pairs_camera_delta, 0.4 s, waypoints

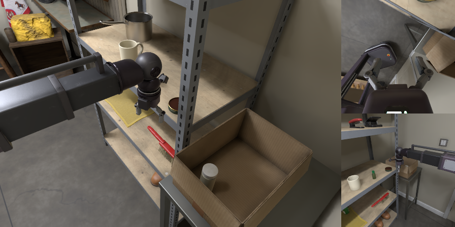R -68 14 742, -4 72 69, 91 31 -27, 70. Camera 711, 4 -72 -69

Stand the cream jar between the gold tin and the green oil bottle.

position x=+101 y=+76 z=-74 rotation rx=+0.9 ry=-20.9 rz=-19.7
